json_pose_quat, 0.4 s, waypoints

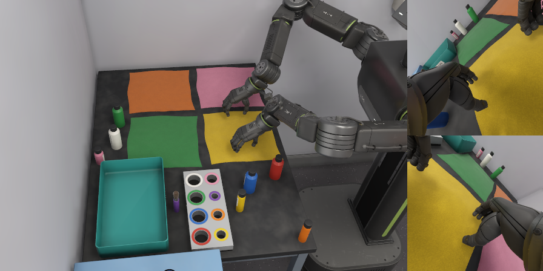R 529 -178 38, 0 0 -100, 100 0 0, 50, tips 13 8 105, 18 70 106, 3 71 105, -10 72 102, -23 73 92. L 527 -16 38, 0 0 -100, -100 0 0, 50, tips 12 -8 105, 18 -70 106, 3 -70 105, -10 -72 102, -23 -73 92. Base. Camera 806 916 1107, -10 -68 -73, -99 11 3
{"right": {"position": [0.529, -0.178, 0.038], "rotation": [0.001, 0.707, 0.708, 0.001], "gripper": 0.050, "thumb": [0.013, 0.008, 0.105], "index": [0.018, 0.070, 0.106], "middle": [0.003, 0.071, 0.105], "ring": [-0.010, 0.072, 0.102], "little": [-0.023, 0.073, 0.092]}, "left": {"position": [0.527, -0.016, 0.038], "rotation": [0.001, -0.708, 0.706, 0.002], "gripper": 0.050, "thumb": [0.012, -0.008, 0.105], "index": [0.018, -0.070, 0.106], "middle": [0.003, -0.070, 0.105], "ring": [-0.010, -0.072, 0.102], "little": [-0.023, -0.073, 0.092]}, "base": [0.000, 0.000, 0.000]}

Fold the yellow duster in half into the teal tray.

{"right": {"position": [0.529, -0.178, 0.029], "rotation": [0.001, 0.707, 0.707, 0.001], "thumb": [0.012, 0.008, 0.104], "ring": [-0.010, 0.071, 0.102]}, "left": {"position": [0.527, -0.016, 0.028], "rotation": [0.001, -0.708, 0.706, 0.001], "thumb": [0.012, -0.008, 0.104], "middle": [0.003, -0.071, 0.105], "ring": [-0.010, -0.071, 0.102]}}
